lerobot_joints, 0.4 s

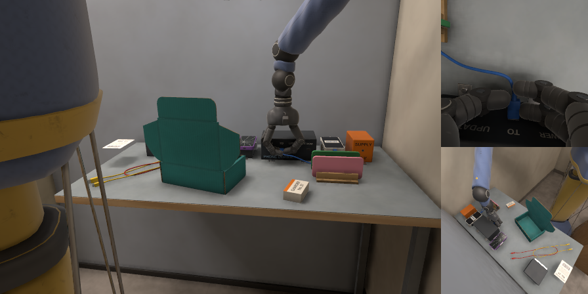R joints 86 96 -119 101 -57 -6 31, 399 -787 36, 0 0 -100, 47 88 0, 5, tips 0 -17 158, 15 7 160, -15 16 159. Torso joints 845. Base. Camera -478 -249 400, 90 -31 -31, -34 -94 -5
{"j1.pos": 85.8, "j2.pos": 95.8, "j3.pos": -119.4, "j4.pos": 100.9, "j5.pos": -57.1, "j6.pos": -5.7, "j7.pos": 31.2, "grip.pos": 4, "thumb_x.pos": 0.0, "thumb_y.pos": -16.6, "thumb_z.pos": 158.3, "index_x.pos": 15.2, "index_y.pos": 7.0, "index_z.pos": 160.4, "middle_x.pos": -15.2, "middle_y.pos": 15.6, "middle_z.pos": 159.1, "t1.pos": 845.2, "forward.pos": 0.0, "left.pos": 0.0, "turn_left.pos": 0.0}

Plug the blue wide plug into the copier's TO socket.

{"j1.pos": 85.8, "j2.pos": 95.0, "j3.pos": -119.1, "j4.pos": 100.0, "j5.pos": -57.3, "j6.pos": -5.2, "j7.pos": 31.2, "grip.pos": 0, "thumb_x.pos": 0.0, "thumb_y.pos": 2.1, "thumb_z.pos": 146.4, "index_x.pos": 15.2, "index_y.pos": -8.8, "index_z.pos": 151.3, "middle_x.pos": -15.2, "middle_y.pos": 1.1, "middle_z.pos": 151.4, "t1.pos": 845.2, "forward.pos": -0.1, "left.pos": 0.1, "turn_left.pos": 0.0}
